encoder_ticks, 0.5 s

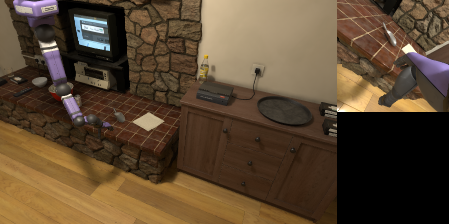R joints 114 8 55 -75 -55 -47, 57 -299 89, 0 0 -100, 100 0 0, 93, tips 15 -10 122, 21 103 119, 4 105 123, -13 105 119, -28 101 98. Torso joints 270. Base. Camera -992 -1305 1241, 75 34 -56, 43 -90 3
3345,2135,2678,1192,1418,1514,93,15,-10,122,21,103,119,4,105,123,-13,105,119,-28,101,98,270,0,0,2048

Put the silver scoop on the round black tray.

3071,2091,2756,1436,1473,1663,93,15,-10,122,21,103,119,4,105,123,-13,105,119,-28,101,98,270,0,0,2048
